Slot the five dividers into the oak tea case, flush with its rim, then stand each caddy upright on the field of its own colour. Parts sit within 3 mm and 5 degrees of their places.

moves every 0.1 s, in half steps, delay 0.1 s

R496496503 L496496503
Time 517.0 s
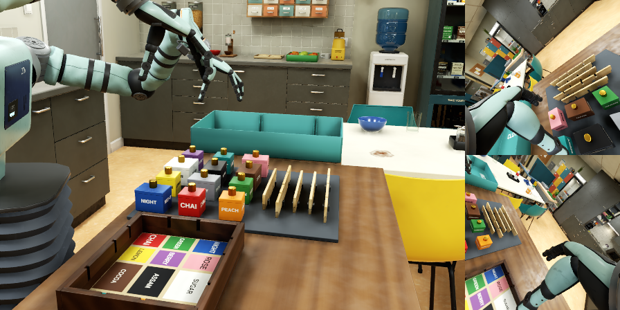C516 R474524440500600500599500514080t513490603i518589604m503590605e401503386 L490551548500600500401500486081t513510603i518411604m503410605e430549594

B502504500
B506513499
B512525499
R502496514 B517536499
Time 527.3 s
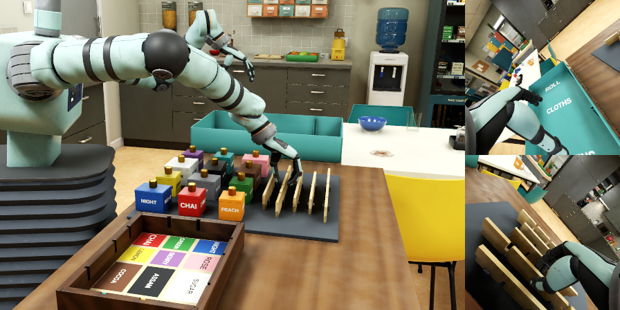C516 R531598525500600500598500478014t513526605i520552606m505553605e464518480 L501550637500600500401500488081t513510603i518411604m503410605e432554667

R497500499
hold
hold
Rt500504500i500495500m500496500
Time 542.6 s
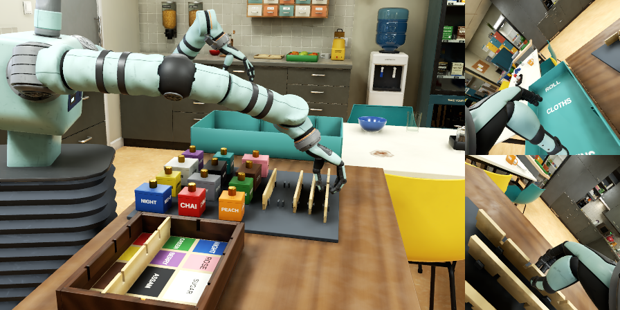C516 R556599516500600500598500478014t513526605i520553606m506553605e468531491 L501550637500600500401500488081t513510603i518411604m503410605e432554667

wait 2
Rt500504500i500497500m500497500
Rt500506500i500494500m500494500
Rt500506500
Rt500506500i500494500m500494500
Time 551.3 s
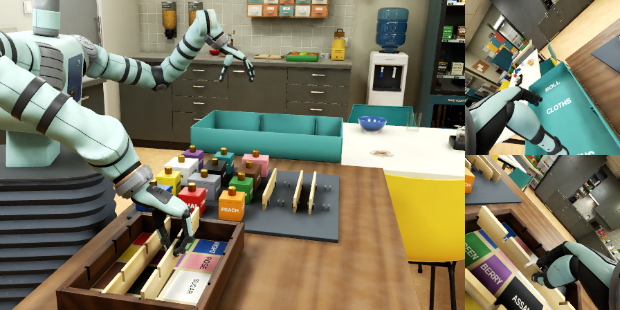C516 R474593426503600501598497480001t513533605i521546606m505546606e388510430 L501550637500600500401500488081t513510603i518411604m503410605e433554667

R497504499
R498504501e513494500
R496506502498502501500
R497506504496500502500
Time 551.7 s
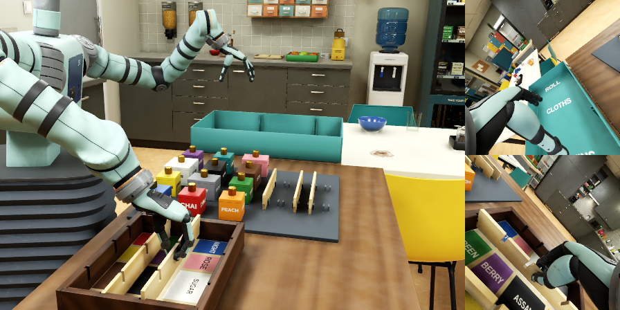C516 R474595426503600501598497480001t514533605i521547606m505546606e389509430 L501550637500600500401500488081t513510603i518411604m503410605e433554667

R499506503
R499508503
hold
R496500502
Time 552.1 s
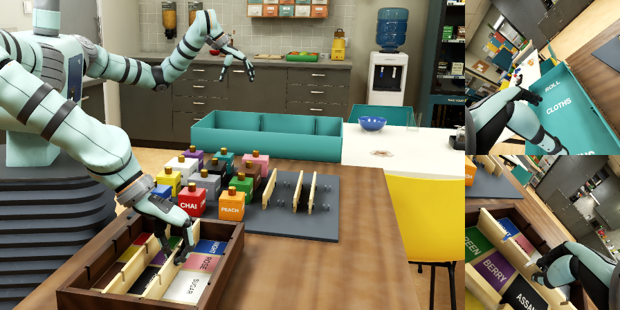C516 R474597426502600500598498480001t514533605i521547606m505546606e391509430 L501550637500600500401500488081t513510603i518411604m503410605e432554667

hold
hold
hold
R498496501t502514495m499493497
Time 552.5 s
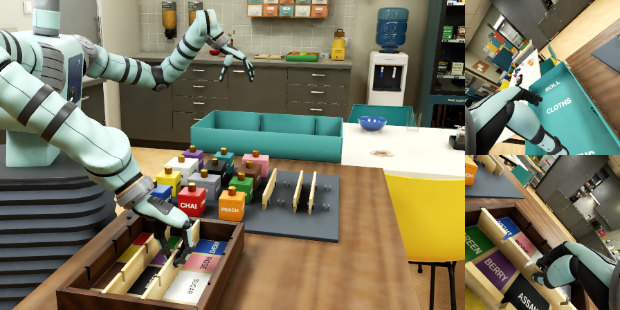C516 R474598427503600500598497480001t514533605i521547606m505546606e391509430 L501550637500600500401500488081t513510603i518411604m503410605e432554667

Rt501506498i499497499m500497499
R498494501t500499500i500501500m501500500
R498488501m500501500
R499468503t500499500i500502500m500502500
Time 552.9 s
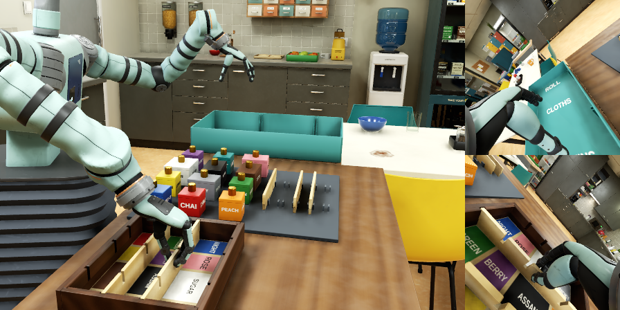C516 R474597426502600500598498480003t513532605i521547606m506547606e391509430 L501550637500600500401500488081t513510603i518411604m503410605e432554667

R502448508t500498500i500502500m499502500
R515438537t500496500i500504500m500504500
R530442570t500495500i500504500m500504500
R543458592500502500500m500503499
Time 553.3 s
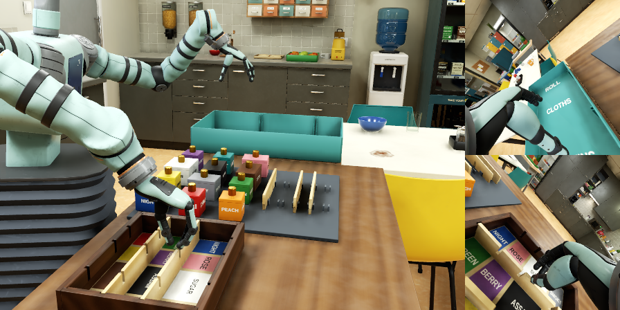C516 R476588430502600500598498480008t513529605i521550606m505550606e388508431 L501550637500600500401500488081t513510603i518411604m503410605e432554667

R552474606
R554486612500500500500
R553492614t500500499
R553494614500500500500
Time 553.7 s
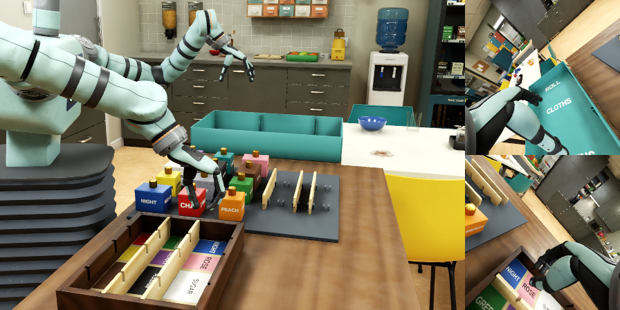C516 R486582452502600499598498479014t513525605i521553606m505552605e400508431 L501550637500600500401500488081t513510603i518411604m503410605e433554667

R554494616
R554496616e614502542
R554498616503500501500
R553496614
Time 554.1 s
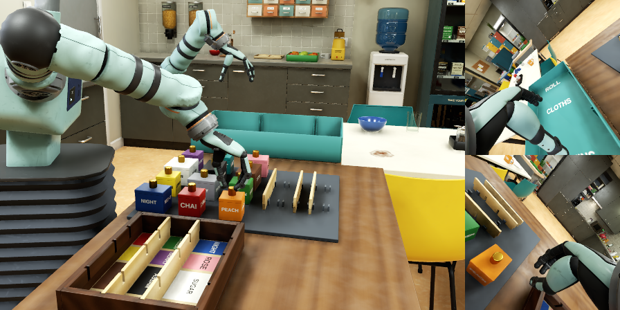C516 R499582477501600499598499479014t513526604i521553606m505552605e423509437 L501550637500600500401500488081t513510603i518411604m503410605e432554667

R553498614500500500500
R551500609
R549502605
R545508596502500499500
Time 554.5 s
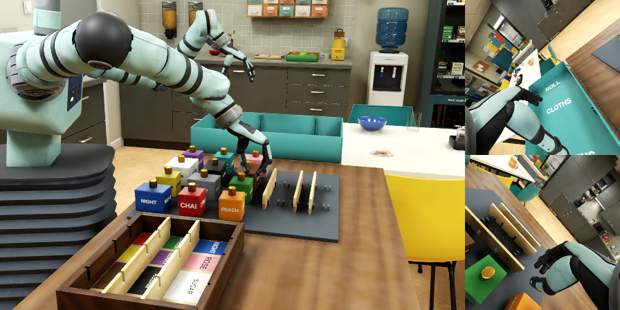C516 R511583502500600499598500479014t513526604i521553606m505552605e446511452 L501550637500600500401500488081t513510603i518411604m503410605e432554667

R539516588
R529520568
R521522545
R512522525
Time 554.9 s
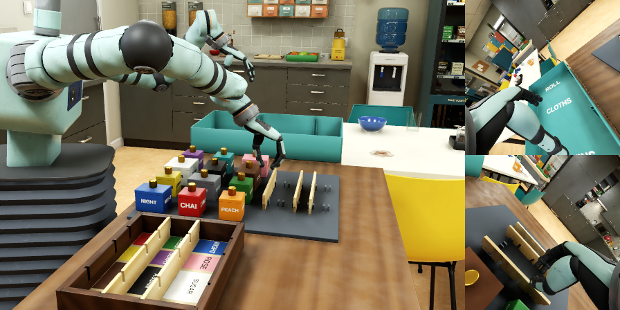C516 R520586522500600500598500478014t513526604i521553606m505552605e458515468 L501550637500600500401500488081t513510603i518411604m503410605e432554667

R504520514
R503516505
R501512502500500500500
R497506499
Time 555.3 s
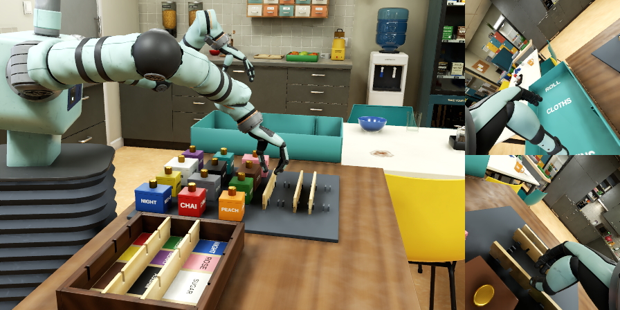C516 R522591526500600500598500479014t513526604i521553606m505552605e461518473 L501550637500600500401500488081t513510603i518411604m503410605e432554667

R497504499
hold
hold
hold
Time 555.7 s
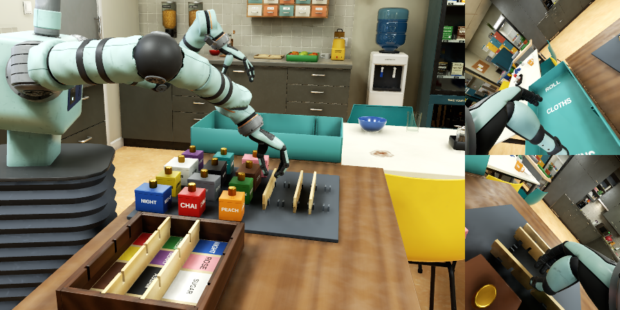C516 R523593526500600500598500479014t513526604i521553606m505552605e462519473 L501550637500600500401500488081t513510603i518411604m503410605e432554667

hold
hold
R496498497
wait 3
R497504499
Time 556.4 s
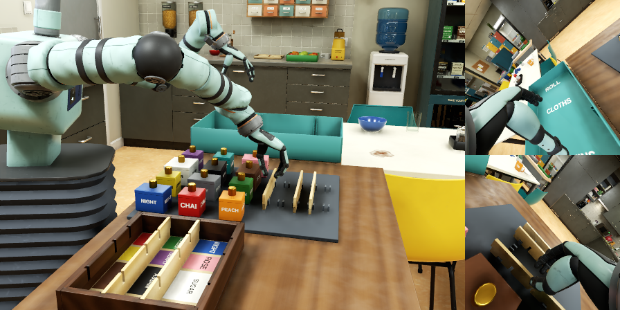C516 R522593526500600500598500479014t513526604i521553606m505552605e462519473 L501550637500600500401500488081t513510603i518411604m503410605e432554667

R496512500
R496518500
R497520499
R497518499
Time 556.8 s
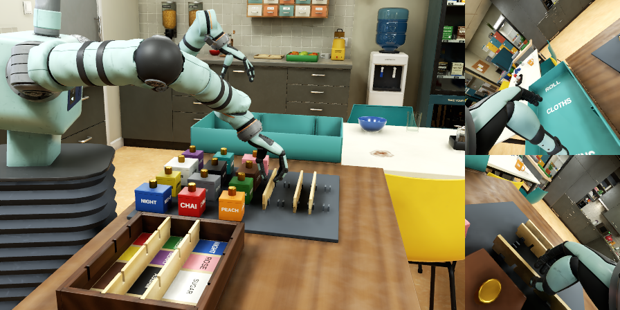C516 R522597526500600500598500478014t513526604i521553606m505552605e462521473 L501550637500600500401500488081t513510603i518411604m503410605e432554667

R497512499
hold
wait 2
Rt499504500i499493499m500496500
hold
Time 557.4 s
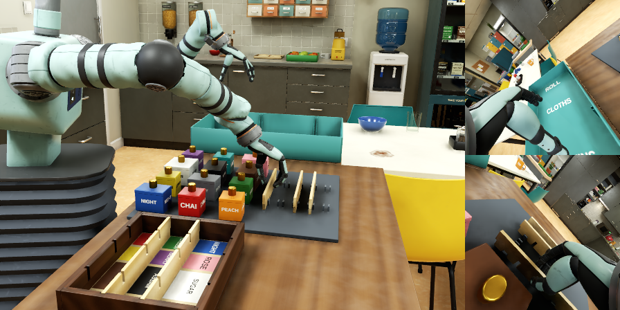C516 R522599526500600500598500479014t513526604i521553606m505552605e462523473 L501550637500600500401500488081t513510603i518411604m503410605e432554667

Rm500495500
Rt500503500i500495500m500495500
Rt500503500m500495500
Rt500499500i500501500m500495500
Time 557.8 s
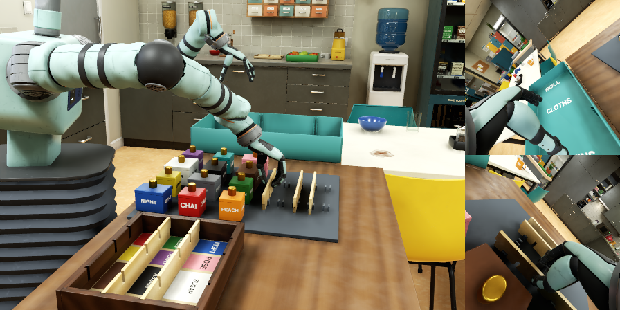C516 R522599526500600500598500479005t512529604i520546605m505547605e462523473 L501550637500600500401500488081t513510603i518411604m503410605e432554667

Rt501503499i499498499m500499499
Rt501509497i499495498m500498498
Rt502515495i498493498m499496497
Rt501515495i498493497m499494497
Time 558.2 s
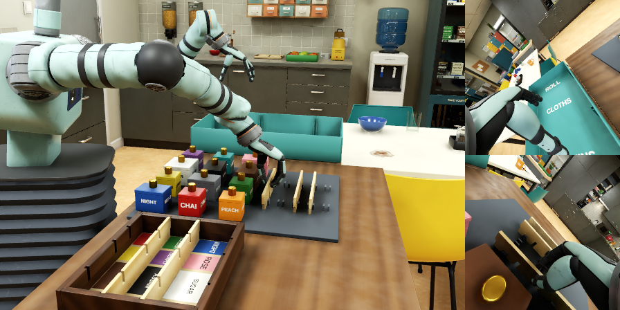C516 R522599526500600500598500479003t513530604i520545605m506545605e462523473 L501550637500600500401500488081t513510603i518411604m503410605e432554667

Ri498492497
hold
hold
hold
Rt503513496
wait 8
R497468499
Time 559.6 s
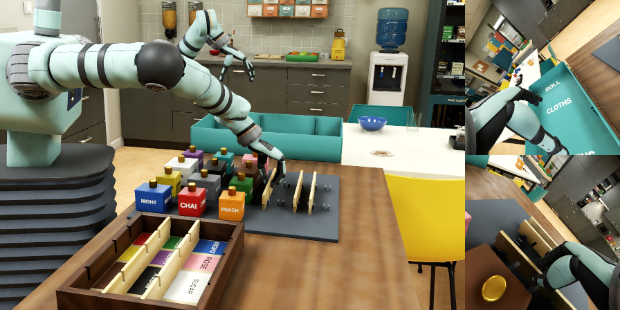C516 R522599526500600500598500479001t513531604i520545606m505545605e462523473 L501550637500600500401500488081t513510603i518411604m503410605e432554667

R495438498500506500500
R487424486500526500500
R480420472500548500500
R472438460500570500500
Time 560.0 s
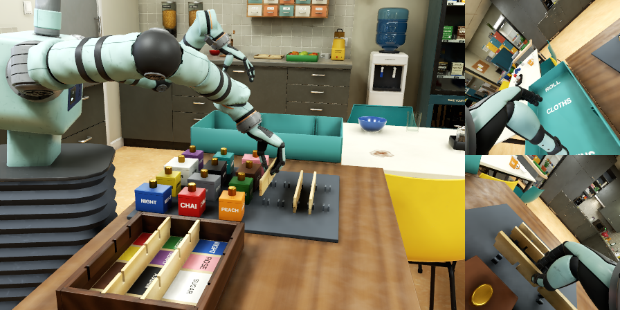C516 R521588524500600500595500470001t513531604i520545606m505545605e461516472 L501550637500600500401500488081t513510603i518411604m503410605e432554667

R466460452500588500500
R464474446499594503500
R464480446499594503500
R464486446498596501500
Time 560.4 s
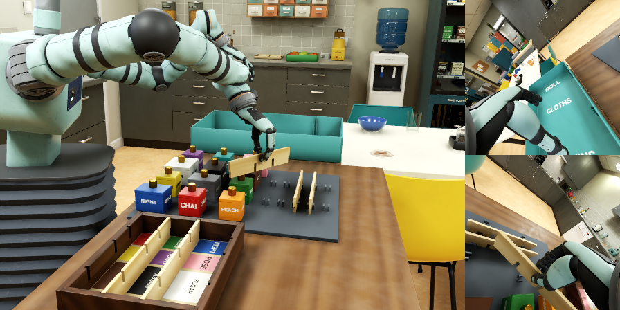C516 R515579514500600501561501421001t513531604i520545606m505545605e460508475 L501550637500600500401500488081t513510603i518411604m503410605e432554667

R464490446498596501500
R463492444498596501500
R463492444498596501500
R463494444500594500500
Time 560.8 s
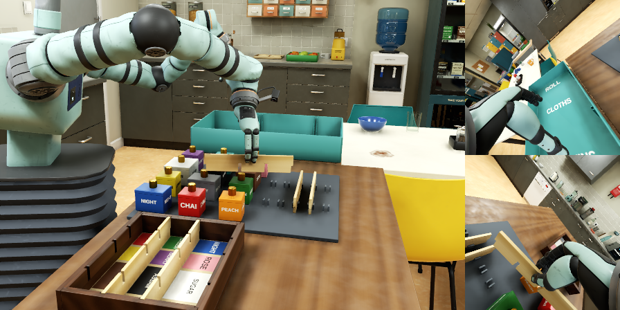C516 R507577503500600501493501400001t513531604i520545606m505545605e460507476 L501550637500600500401500488081t513510603i518411604m503410605e432554667

R463496444500594500500
R463496444501596502500
R461498445501596502500
R462500447498592501500
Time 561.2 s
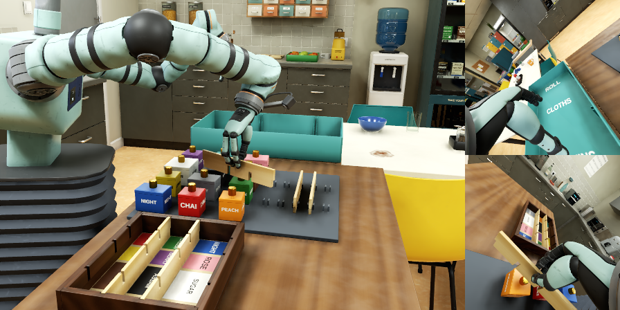C516 R500576491501600501429501430001t513531604i520545606m505545605e458510469 L501550637500600500401500488081t513510603i518411604m503410605e432554667

R464500446498592501500
R464498446501594502500e462538438
R464498446501592502500
R464500446500592500500
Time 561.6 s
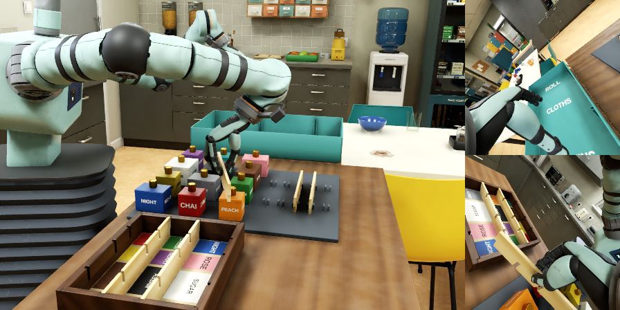C516 R492576479500600500400500495001t513531604i520545606m505545605e450516455 L501550637500600500401500488081t513510603i518411604m503410605e432554667

R462502447500594500500
R462502447500594500500
R463502449500594500500
R463502449500592500500
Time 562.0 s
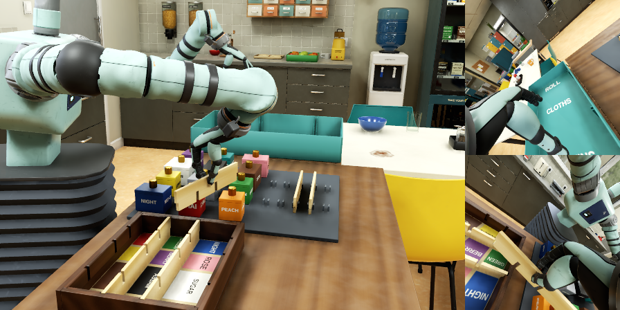C516 R485577467500600500421500562001t513531604i520545606m505545605e435522440 L501550637500600500401500488081t513510603i518411604m503410605e432554667

R464504451500590500500
R465506454500586500500
R471508461500576500500
R477510469500560500500
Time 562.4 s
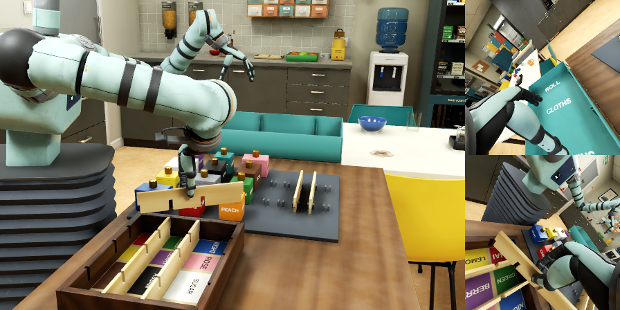C516 R477579455500600499479501598001t513531604i520545606m505545605e415516432 L501550637500600500401500488081t513510603i518411604m503410605e432554667

R484510479500544500500
R489508485502530499500
R490508489500520500500 L498498501
R493508494500512500500
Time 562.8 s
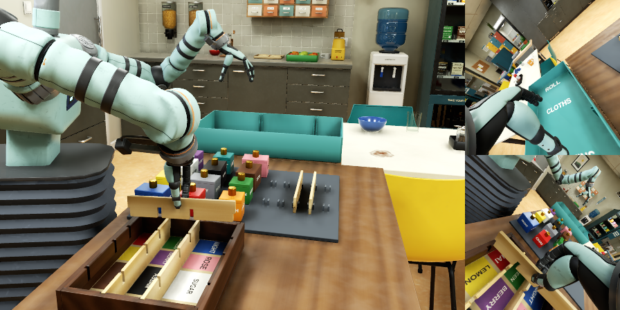C516 R474581449500600500515500599001t513531604i520545606m505545605e407509431 L501550637500600500401500488081t513510603i518411604m503410605e432554666

R495506498
R496504500499502498500
R496504502
R497500504500500500500
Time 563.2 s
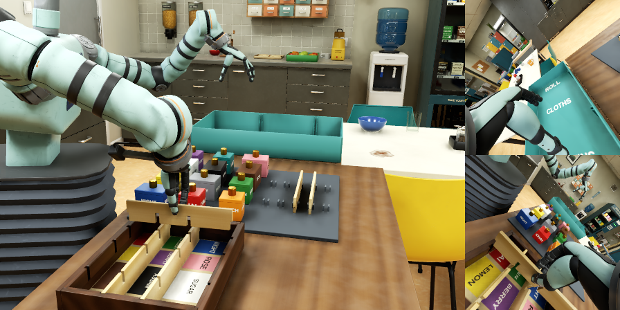C516 R473584448500600500522500598001t513531604i520545606m505545605e405509431 L501550637500600500401500488081t513510603i518411604m503410605e432554666

hold
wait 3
R497496504
hold
hold
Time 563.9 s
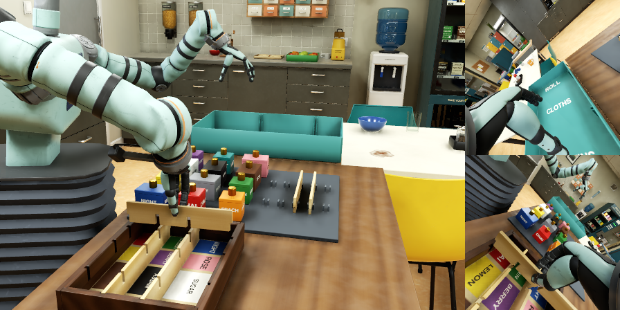C516 R473584449500600500522500598001t513531604i520545606m505545605e406509431 L501550637500600500401500488081t513510603i518411604m503410605e432554666

hold
R497504504501498502500
R497510504504498505500
hold
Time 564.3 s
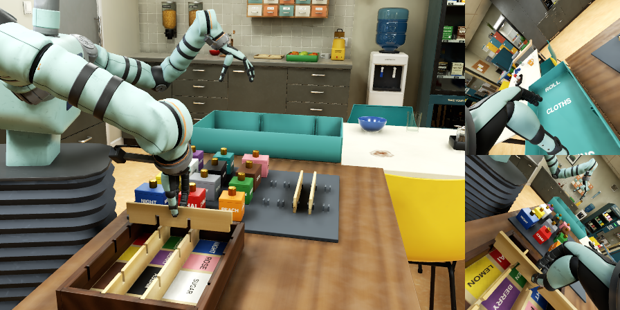C516 R473585449499600501521500598001t513531604i520545606m505545605e406509431 L501550637500600500401500488081t513510603i518411604m503410605e432554666

hold
hold
hold
hold
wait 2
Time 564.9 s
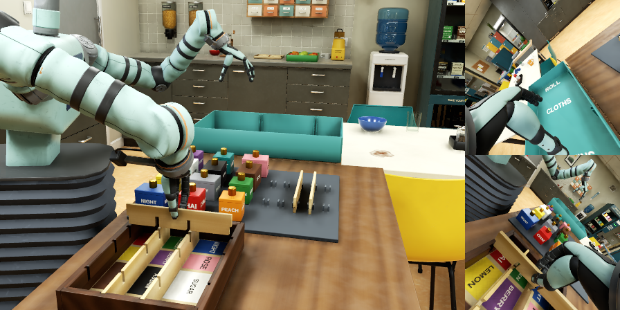C516 R473586449498600502521499598001t513531604i520545606m505545605e407510431 L501550637500600500401500488081t513510603i518411604m503410605e432554666

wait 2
R498498501
R500500500501500502500
R500502500502498504500
R500504500
R498506501498500501500
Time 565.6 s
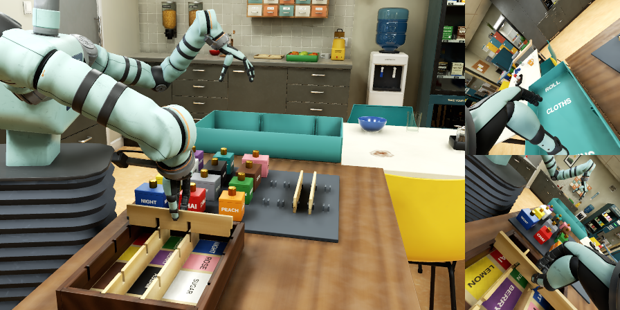C516 R473587449496600503520498598001t513531604i520545606m505545605e408512431 L501550637500600500401500488081t513510603i518411604m503410605e432554666

R496506502
R497506504
R497506504
R498508501
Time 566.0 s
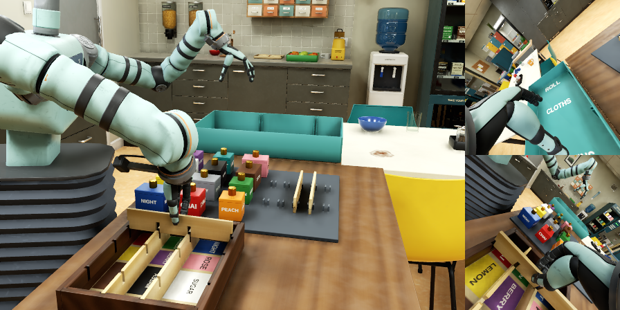C516 R473589449496600502520499598001t513531604i520545606m505545605e409513431 L501550637500600500401500488081t513510603i518411604m503410605e432554666

R498508501
R498506501
R496506502
R496506502
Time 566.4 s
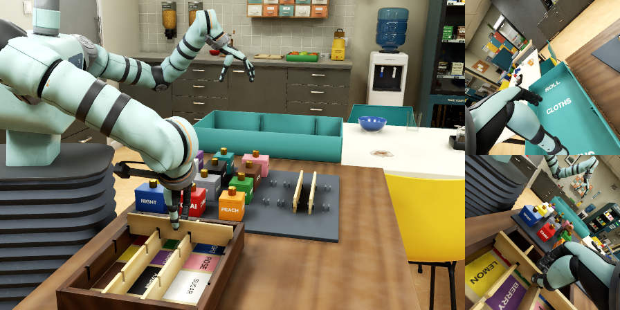C516 R473591449496600502520499598001t513531604i520545606m505545605e409514431 L501550637500600500401500488081t513510603i518411604m503410605e432554666

R496504502
R496502502
R501502502
R501504502
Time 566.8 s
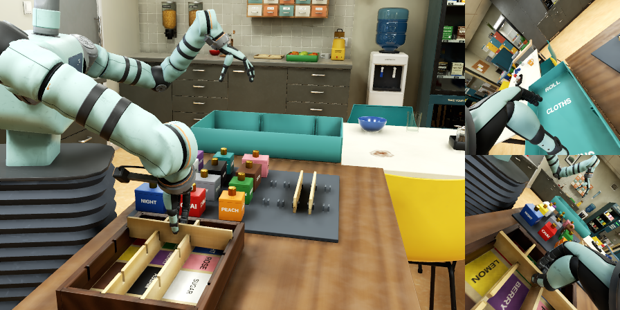C516 R473593449496600502520499598001t513531604i520545606m505545605e410515431 L501550637500600500401500488081t513510603i518411604m503410605e432554666

R498506501
R496506502499500498500
R496506502500500496500
R496506502
